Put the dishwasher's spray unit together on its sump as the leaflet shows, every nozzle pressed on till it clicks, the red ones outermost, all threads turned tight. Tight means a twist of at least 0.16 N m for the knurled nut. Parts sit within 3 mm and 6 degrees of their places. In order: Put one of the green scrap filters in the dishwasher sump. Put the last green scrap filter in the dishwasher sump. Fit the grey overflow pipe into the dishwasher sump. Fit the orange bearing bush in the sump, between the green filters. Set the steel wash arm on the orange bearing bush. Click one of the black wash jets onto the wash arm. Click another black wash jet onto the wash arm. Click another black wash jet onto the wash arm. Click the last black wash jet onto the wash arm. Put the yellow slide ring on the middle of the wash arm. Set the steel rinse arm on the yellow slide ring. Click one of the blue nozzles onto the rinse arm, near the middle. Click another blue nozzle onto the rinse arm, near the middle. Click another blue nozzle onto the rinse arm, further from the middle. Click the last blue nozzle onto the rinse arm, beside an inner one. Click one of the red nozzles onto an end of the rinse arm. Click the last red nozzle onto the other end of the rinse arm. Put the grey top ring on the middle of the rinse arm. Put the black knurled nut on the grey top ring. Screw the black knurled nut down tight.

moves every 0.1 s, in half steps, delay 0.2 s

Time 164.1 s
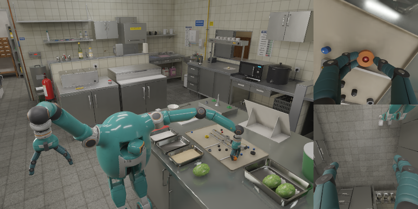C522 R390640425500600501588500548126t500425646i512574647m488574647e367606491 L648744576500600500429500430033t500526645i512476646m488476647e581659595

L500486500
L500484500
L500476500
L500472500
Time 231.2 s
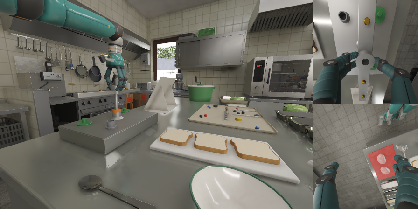C510 R629445195499600499430500571126t500425646i512574647m488574647e573412154 L450506401493600505412492546032t500526645i512476646m488476647e422451332

L500538500e496506498
L500538498e498504500
L500538500e500508502
L500538500e500510502
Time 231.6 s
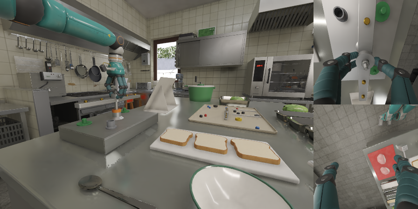C510 R629445195499600499430500571126t500425646i512574647m488574647e573412154 L450516401493600504412491546032t500526645i512476646m488476647e421453332

L500528500
L500516498
hold
L500500500
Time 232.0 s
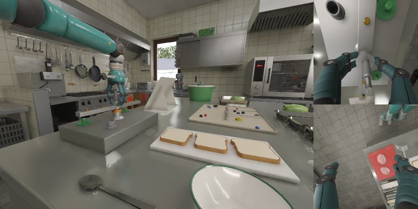C510 R629445195499600499430500571126t500425646i512574647m488574647e573412154 L450523401493600504412491546032t500526645i512476646m488476647e421455332

hold
hold
L500500500t500488497i500510498m500511497
Lt500496499i500503499m500504499
Lt500501500i500499500m500499500
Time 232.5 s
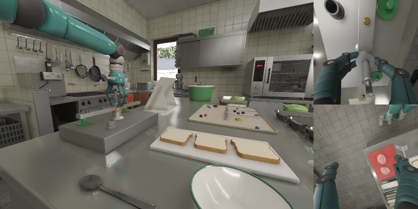C510 R629445195499600499430500571126t500425646i512574647m488574647e573412154 L450524401493600504412492546032t500526645i512476646m488476647e421455333

Lt500502500i500498500m500498500
Lt500503500i500496500m500496500
Lt500504500i500496500m500496500
Lt500508500i500491500m500491500
Lt500506500
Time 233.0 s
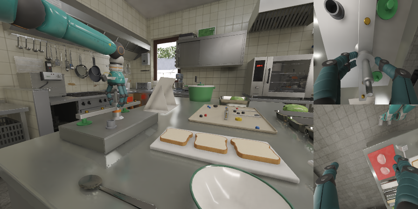C510 R629445195499600499430500571126t500425646i512574647m488574647e573412154 L450524401493600505412491546039t500529645i512473647m488473647e421455333

hold
hold
hold
hold
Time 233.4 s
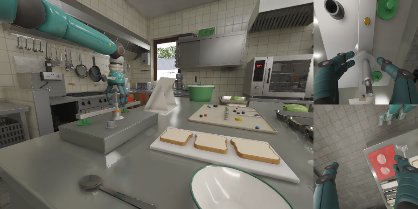C510 R629445195499600499430500571126t500425646i512574647m488574647e573412154 L450524401493600505412491546053t500535645i512465647m488466647e421455333

L500490500
L500478500
L500462500
L500446500
L500426498
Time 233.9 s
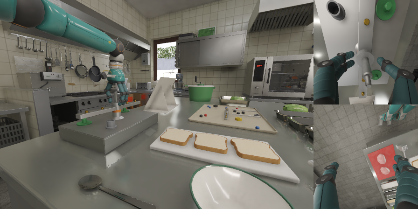C510 R629445195499600499430500571126t500425646i512574647m488574647e573412154 L450522401493600505412491546053t500535645i512465646m488465647e421455332

L500412498
L498404500
L500410500
L500446500
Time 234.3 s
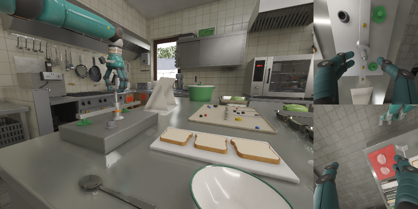C510 R629445195499600499430500571126t500425646i512574647m488574647e573412154 L450507401493600505412492546053t500535645i512465647m488465647e421451331

L500482500
hold
hold
hold
B500499500
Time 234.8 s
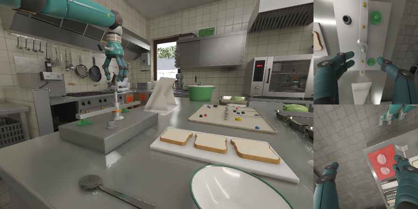C510 R629445195499600499430500571126t500425646i512574647m488574647e573412155 L450494401493600505412491546053t500535645i512465647m488465647e424447331

B501497500
B501495501
B501493502
B501491502
B502489502
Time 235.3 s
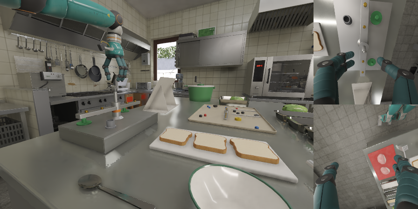C510 R630445195499600499429500571126t500425646i512574647m488574647e573412154 L450495401493600505412491546053t500535645i512465647m488465647e424447331

B503487502
B503486502
B503484503
B503482504
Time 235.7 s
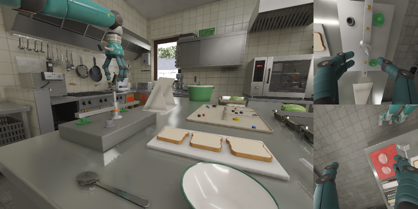C510 R631444195499600499429500571126t500425646i512574647m488574647e575411154 L452494400493600505412491546053t500535645i512465647m488465647e426447330

B503480504
B504478504
B505476504
B505475504
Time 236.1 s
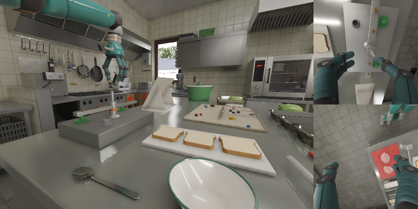C510 R631447194499600499429500571126t500425646i512574647m488574647e575414153 L452497400493600505412491546053t500535645i512465647m488465647e426449330

B505474505
B505472506
B505470506
B505469505
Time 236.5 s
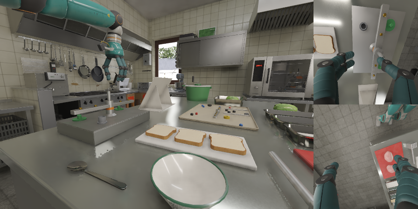C510 R632446195499600499429500571126t500425646i512574647m488574647e575412154 L452495400493600505412491546053t500535645i512465647m488465647e426448330

B506468505
B506467506
B506465507
B507464507
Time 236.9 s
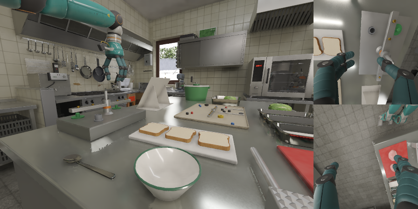C509 R630449193499600499429500570126t500425646i512574647m488574647e574415152 L449498397493600505411491545053t500535645i512465647m488465647e423451327

B507464507
B507463507
B507462507
B507461507
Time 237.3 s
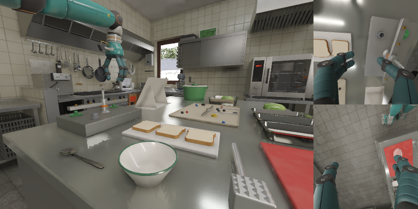C510 R632447195499600499430500571126t500425646i512574647m488574647e575414155 L453497402493600505412491546053t500535645i512465647m488465647e427450332

B507460507
B507460507
B508460507
B508460508
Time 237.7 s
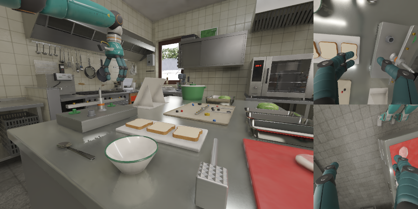C509 R633445195499600499429500571126t500425646i512574647m488574647e577412154 L453495400493600505411491546053t500535645i512465647m488465647e427447330

B508459508
B507459508
B507459507
B507459507
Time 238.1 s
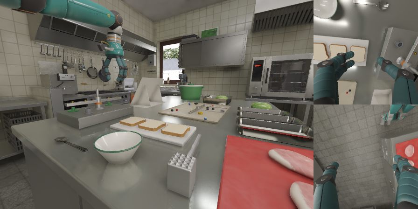C510 R631447192499600499429500570126t500425646i512574647m488574647e575413151 L451496397493600504411491545053t500535645i512465647m488465647e425449327

B508459507
B508460508
B508460508
B507461507
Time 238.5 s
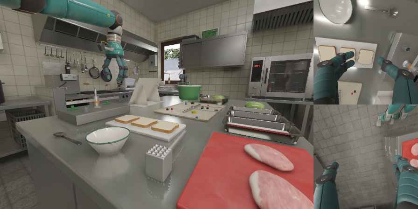C510 R631446196499600499429500570126t500425646i512574647m488574647e576413154 L450496399493600505411491545053t500535645i512465647m488465647e425448329

B507461507
B507462507
B507463507
B507464507
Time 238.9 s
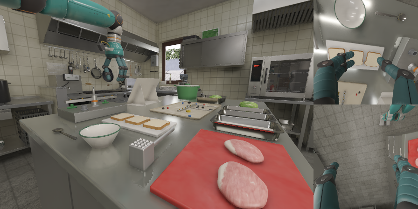C510 R632445196499600499430500572126t500425646i512574647m488574647e575411156 L455494404493600505412491547053t500535645i512465647m488465647e428447334

B507464507
B506465506
B506466506
B506468506
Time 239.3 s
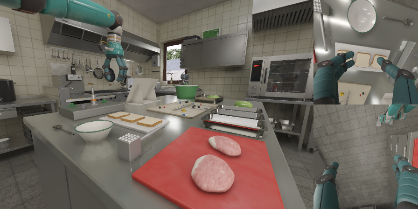C510 R631444189499600499429500571126t500425646i512574647m488574647e575411148 L451493394493600505411491546053t500535645i512465647m488465647e425446324

B506469506
B505470505
B505472505
B505474505
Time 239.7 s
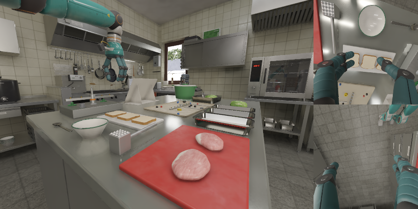C510 R634447197499600499429500570126t500425646i512574647m488574647e578414156 L452497401493600505411491545053t500535645i512465647m488465647e427450331

B505475505
B504476504
B504478504
B504480504
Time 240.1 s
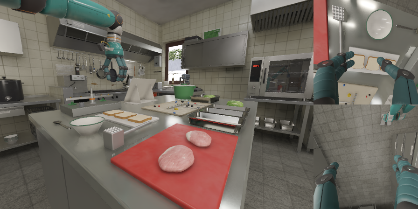C510 R630446195499600499429500570126t500425646i512574647m488574647e574413153 L450496399493600505411491545053t500535645i512465647m488465647e424449329

B503481504
B503483503
B503485502
B502487502
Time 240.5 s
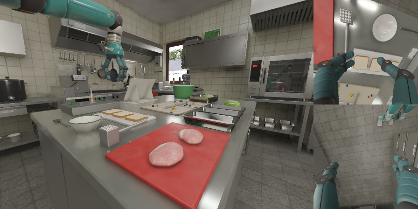C510 R633443196499600499429500571126t500425646i512574647m488574647e577410155 L454493401493600505412491546053t500535645i512465647m488465647e427446331

B502489502
B502491502
B501493502
B501495501
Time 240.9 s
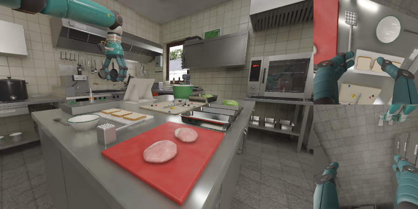C509 R631448197499600499429500570126t500425646i512574647m488574647e574415156 L450498401493600505411491546053t500535645i512465647m488465647e424451331

hold
B501498500
B507495500
B517489500
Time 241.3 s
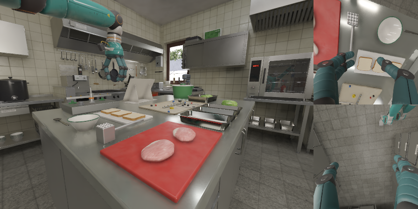C510 R629447195499600499430500571126t500425646i512574647m488574647e573414155 L450496401493600505412491546053t500535645i512465647m488465647e424449331

B529483500
B539476500
B547471500
B552468500
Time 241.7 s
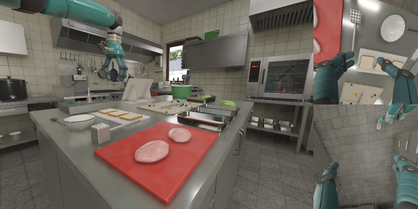C509 R632448193500600499430500571126t500425646i512574647m488574647e576415153 L454498400493600505412492547053t500535645i512465647m488465647e428451331

B554467500
B552468500
B548471500
B541475500
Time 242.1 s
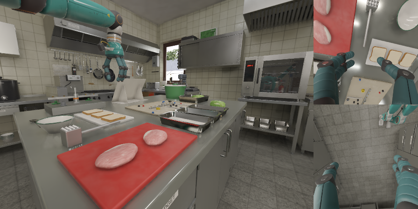C510 R634444197499600499429500571126t500425646i512574647m488574647e577411156 L454494403493600505412491546053t500535645i512465647m488465647e428447333

B533480500
B522486500
B511493500
B504498500
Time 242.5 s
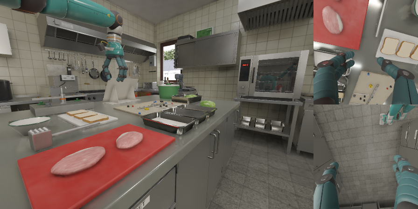C510 R626450197499600499429500571126t500425646i512574647m488574647e571416157 L447499403492600505412491546053t500535645i512465647m488465647e422452333

B505500501
B512501503
B519500504
B526499504
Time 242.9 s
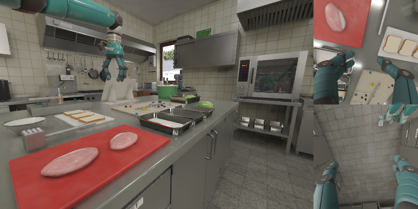C510 R629447195499600499429500570126t500425646i512574647m488574647e573415154 L449497400493600505411491545053t500535645i512465647m488465647e423450330

B531499505
B536499507
B541499508
B547499508
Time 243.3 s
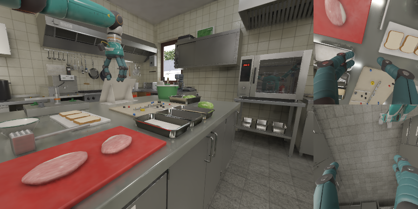C510 R629442198499600499429500570126t500425646i512574647m488574647e574408158 L448491402493600505411491545053t500535645i512465647m488465647e423444334

B551499509
B555499510
L500500500 B559499511
B562499512
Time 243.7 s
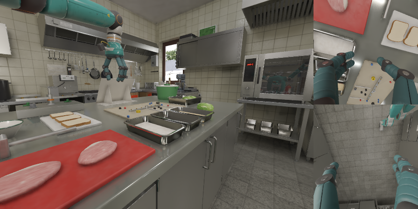C510 R627445192499600499431500572126t500425646i512574647m488574647e572412155 L451495401493600505413491548053t500535645i512465647m488465647e425448334

B565499512
B568499512
B570499513
B572499514
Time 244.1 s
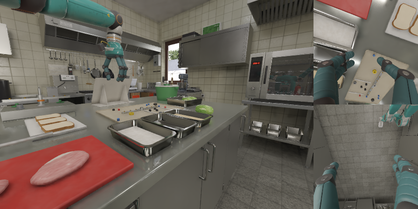C510 R632444192499600499429500571126t500425646i512574647m488574647e576411151 L452494397493600505412491546053t500535645i512465647m488465647e426447328

B573499514
B574499513
B574499513
B574499514
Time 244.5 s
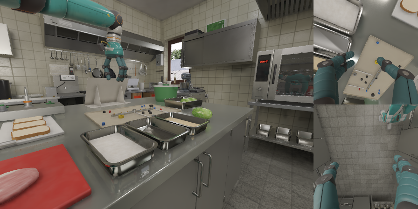C511 R635447202499600499427500569126t500425646i512574647m488574647e579414159 L449496402493600504410491543053t500535645i512465647m488465647e425449331

B573500514
B571500513
B570499513
B568499512
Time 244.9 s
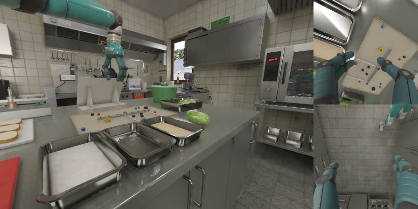C510 R632449201499600499429500570126t500425646i512574647m488574647e576415159 L451498404493600505411491545053t500535645i512465647m488465647e425451335

B565499512
B562499511
B559499511
B554499510
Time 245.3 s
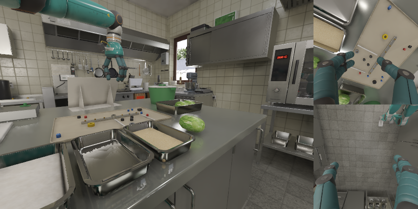C510 R632447198499600499429500570126t500425646i512574647m488574647e576413156 L451496402493600504411491545053t500535645i512465647m488465647e425449332

B550499509
B545499508
B540499508
B535499507
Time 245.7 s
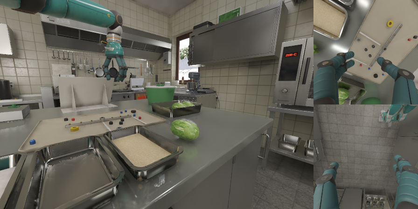C510 R633445195499600499429500571126t500425646i512574647m488574647e576412154 L452495400493600504411491546053t500535645i512465647m488465647e426448330

B530500506
B524500504
B518500503
B512499502
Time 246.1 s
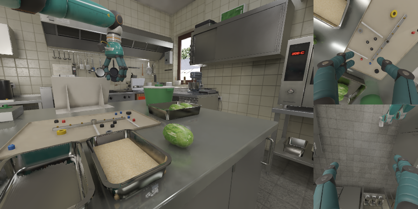C510 R629446196499600499429500571126t500425646i512574647m488574647e574413156 L449496401493600504411491546053t500535645i512465647m488465647e423448332

B506499501
hold
hold
hold
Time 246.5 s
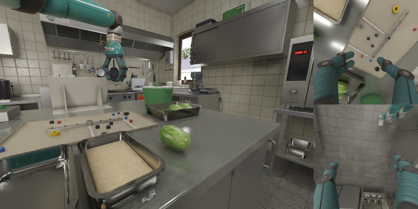C510 R627446194499600499430500572126t500425646i512574647m488574647e570412153 L450495401493600505412491547053t500535645i512465647m488465647e423448332

hold
hold
hold
hold
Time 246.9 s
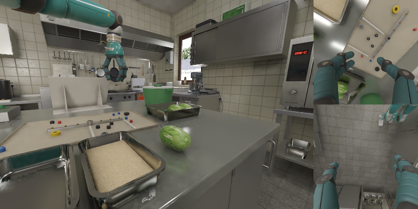C510 R634444197499600499429500570126t500425646i512574647m488574647e578411156 L453494401493600505411491545053t500535645i512465647m488465647e428447331

L498500500t500499500i500501500m500501500
L492506500t500491500i500509500m500509500
L486518500498502498500t500498500i500502500m500502500
L480548500496504496500t500492499i500506499m500506499
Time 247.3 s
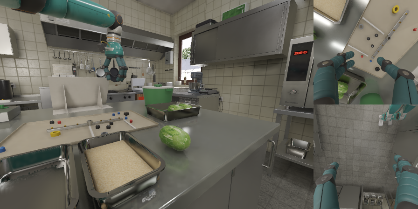C510 R634444197499600499429500570126t500425646i512574647m488574647e578411155 L453494401493600505411491545053t500535645i512465647m488465647e427447331

L476578502496504494500t500495500i500505500m500505500
L476594500496504492500t500495500i500505500
L478596500496504492500t500497500i500504500m500504500
L482596498496504492500t500497500
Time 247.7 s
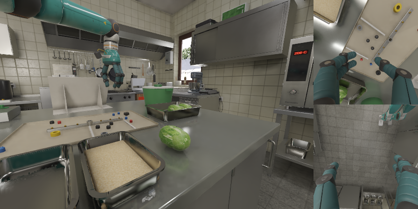C510 R634444197499600499429500570126t500425646i512574647m488574647e578411155 L449504401495600502412495547039t500528645i512471646m488472646e424450331

L484596498496504492500t500491497i500507498m500507498
L484596498496504492500t500498500i500501500m500502500
L486592498496504494500t500494498i500505499m500506499
L490574498498502496500t500504502i500499501m500498501
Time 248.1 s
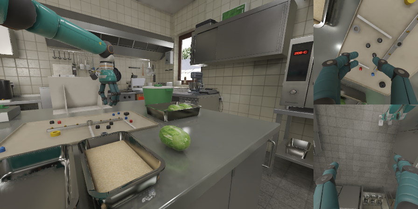C510 R634444197499600499429500570126t500425646i512574647m488574647e578411155 L446522400500600500413500550032t500525645i512475646m488475646e420456331

L494552498500502496500i500499501
L498526498
L500510500
hold
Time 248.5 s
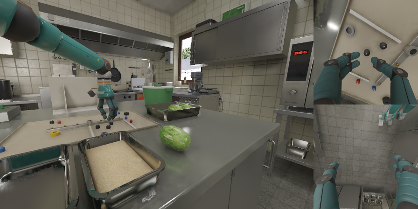C510 R627446194499600499430500572126t500425646i512574647m488574647e570412153 L440541401504600497415505553025t500521644i512478646m488479646e416464333

L500500500
L500502500
L498512502
L496524502
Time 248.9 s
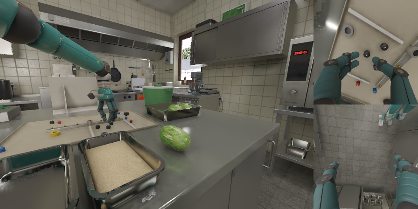C510 R627446194499600499430500572126t500425646i512574647m488574647e570412153 L440544400505600497416505554030t500524646i512477647m488477646e416465333

L498532502
L500534502
L500528500
L500518500
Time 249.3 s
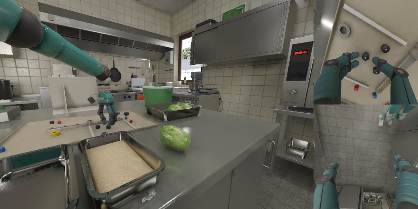C510 R627446194499600499430500572126t500425646i512574647m488574647e570412153 L439549401505600497416505554030t500524646i512477647m488477646e417467334

L500508500
hold
L500506500498500500500t500501500
hold
